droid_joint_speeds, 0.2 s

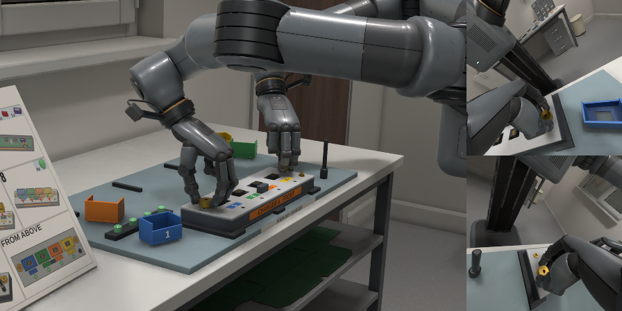R joints 89 60 -90 102 137 -68 -86, 478 -91 65, -1 -1 -100, -65 76 0, 17, tips 17 31 123, 25 64 125, 6 65 125, -13 40 61. L joints 86 60 -88 93 129 -96 -124, 492 201 65, 0 -1 -100, 98 17 0, 17, tips 17 -30 124, 25 -65 124, 6 -63 124, -13 -40 61. Torso joints 515. Base. Camera -139 1297 476, 45 -85 -26, -88 -48 4

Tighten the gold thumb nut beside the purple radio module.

[0.28, 0.67, -0.48, 0.89, -0.33, 1.52, 1.82, 0.98, 0.000, 0.000, 0.000, 0.000, 0.000, 0.000, 0.000, 0.000, 0.000, 0.000, 0.000, -0.014, 0.15, -0.31, -0.14, 0.25, -0.69, -0.54, -1.39, 0.98, 0.000, 0.000, 0.000, 0.000, 0.000, 0.000, 0.000, 0.000, 0.000, 0.000, 0.000, -0.010, -0.007, 0.000, 0.000, 0.00]
